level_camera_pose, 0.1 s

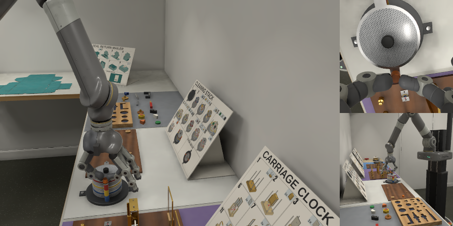R -188 519 712, 0 100 0, 100 0 -5, 8, tips 0 -18 158, 30 95 176, 0 14 160, -30 95 176. Base. Camera 613, 1 38 92, 100 -2 0
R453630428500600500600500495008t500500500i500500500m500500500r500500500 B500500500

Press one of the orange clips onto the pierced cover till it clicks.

R453630428500600500600500495000t500505498m500492496
